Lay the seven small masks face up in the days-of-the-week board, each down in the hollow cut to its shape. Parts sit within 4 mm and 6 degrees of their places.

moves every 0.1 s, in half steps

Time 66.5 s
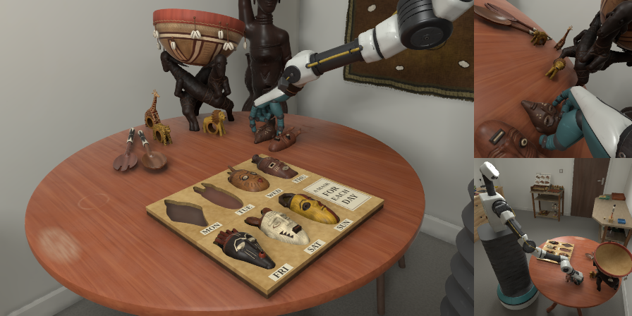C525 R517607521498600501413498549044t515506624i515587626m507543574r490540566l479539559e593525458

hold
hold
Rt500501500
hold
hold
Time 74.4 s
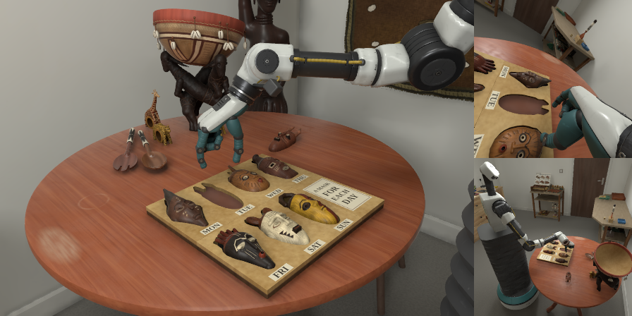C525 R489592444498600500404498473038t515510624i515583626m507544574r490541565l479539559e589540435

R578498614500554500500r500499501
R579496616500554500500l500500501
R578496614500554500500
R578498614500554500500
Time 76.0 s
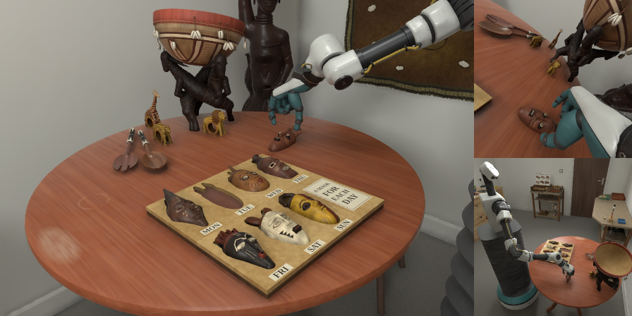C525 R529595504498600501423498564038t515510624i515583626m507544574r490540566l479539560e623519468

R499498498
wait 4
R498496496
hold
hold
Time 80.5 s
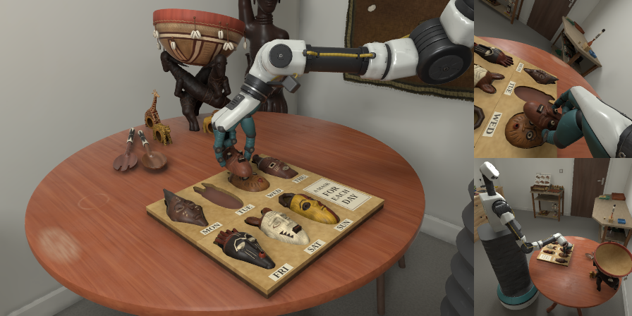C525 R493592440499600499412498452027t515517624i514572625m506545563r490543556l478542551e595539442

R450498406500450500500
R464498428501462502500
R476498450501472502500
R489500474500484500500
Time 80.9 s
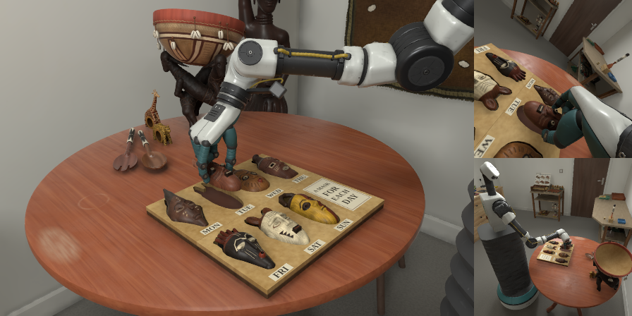C525 R486592427499600499426498433027t515517624i514572625m506545563r490543556l478542551e581539430

R497504488
R501506497
R502504499
R502500499
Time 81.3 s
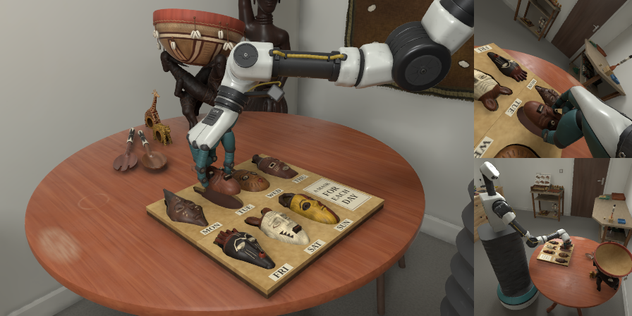C525 R486594426499600498428498431027t515517624i514572625m506545563r490543556l478542551e579538429

hold
hold
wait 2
R504496500
hold
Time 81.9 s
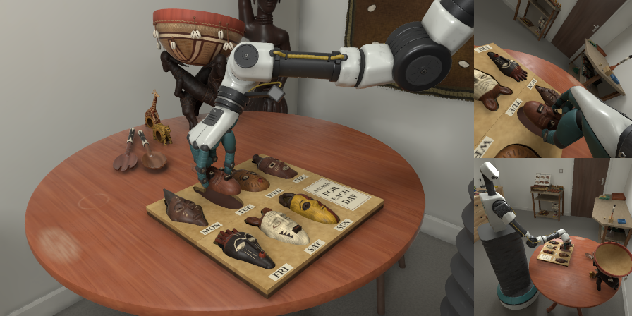C525 R486594426499600498428498431027t515517624i514572625m506545563r490543556l478542551e579538429

hold
hold
R504500498
R504508498
R504518498500502500500
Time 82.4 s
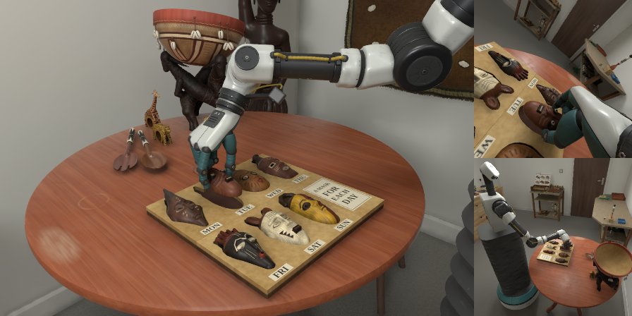C525 R486596426499600498428498431027t515517624i514572625m506545563r490543556l478542551e580538429

R502524499
R502524499
R502520499
R504512498
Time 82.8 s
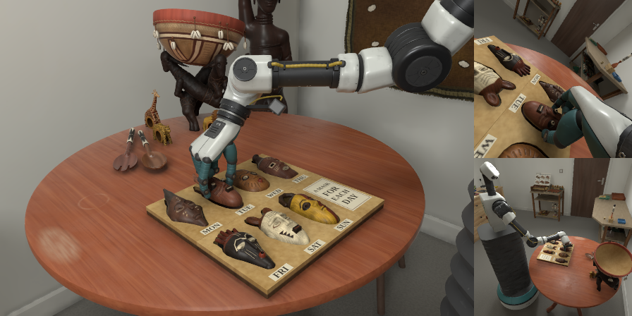C525 R486601426499600498427498431027t515517624i514572625m506545563r490543556l478542551e579539427

R504504498
R502498499
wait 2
Rt500510498i502490498
Rt499500500i500500501
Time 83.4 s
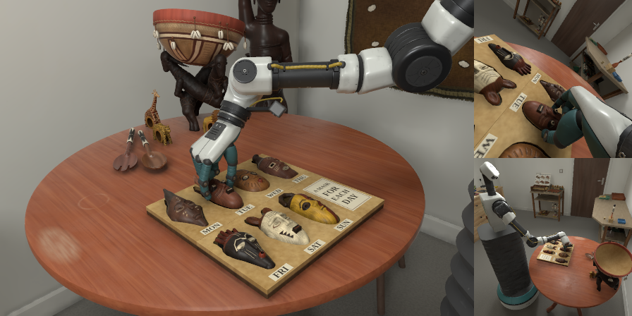C525 R486602426499600498427498432027t515517624i514572625m506545563r490543556l478542551e579538427

R501494497t500498500i500502500
R501490497t500496500i499504500
R502482499t500495500i500507499m500499503r500499502l500499501
R504470498t500497500m500500506r500500504l501497503
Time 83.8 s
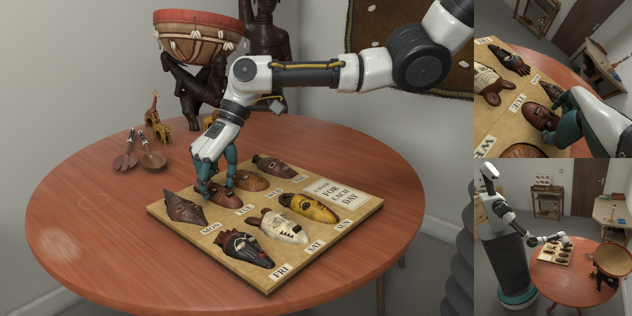C525 R486600426499600498427498432032t515513624i514577625m506544563r490543556l478541551e579539428

R504446500i501504500m500500506r500499504l501498505
R507424501t501501500m500500506r500498507
R511408506m500499505r500498505
R518404507m500499504r500500503l500501503
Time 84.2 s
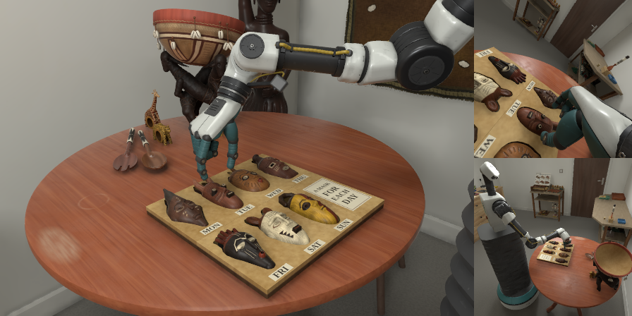C525 R487587427499600499427498432034t515513624i515581625m506544571r490541563l479539556e582538432

R525412511500500500500m500500503r500500502l500500503
R525428513
R520452511
R513472505r500499501l500500501
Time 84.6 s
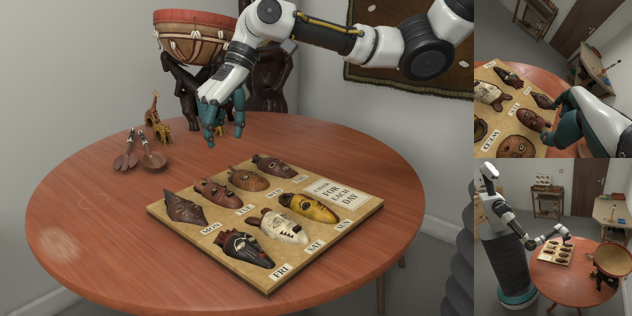C525 R492573430498600499427498432034t515513624i515581625m506544574r490541565l478539559e586536440

R506488499
R502492499
hold
hold
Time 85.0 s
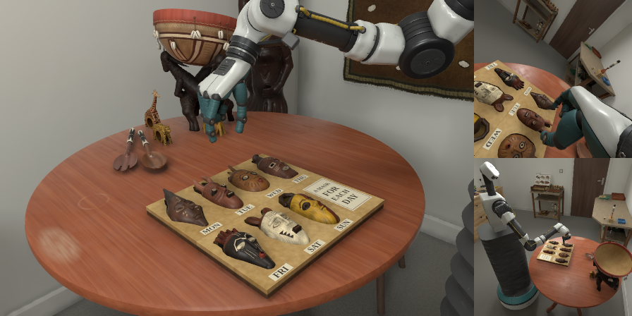C525 R492571430499600499427498432034t515513624i515581625m506544574r490540566l478539559e587536441

hold
hold
hold
hold
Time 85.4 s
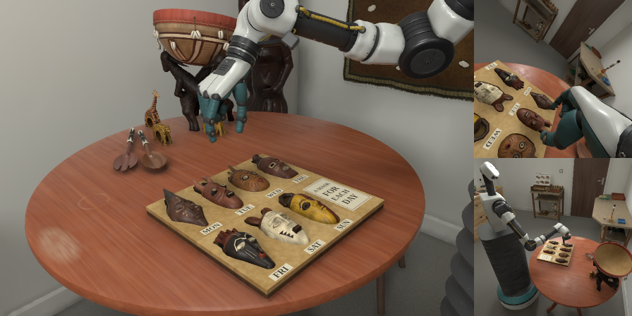C525 R492571430499600498427498432034t515513624i515581625m506544574r490540566l478539559e587536441

hold
hold
hold
hold
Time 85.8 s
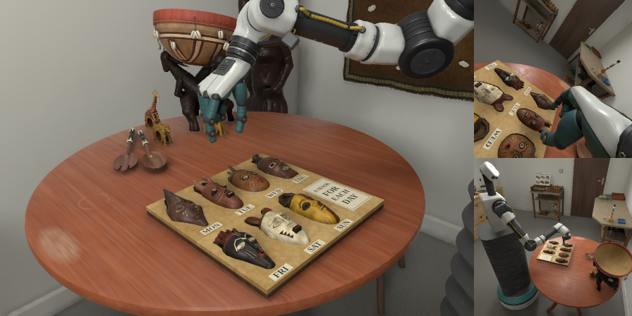C525 R492571430499600498427498432034t515513624i515581625m506544574r490540566l478539559e587536441

done
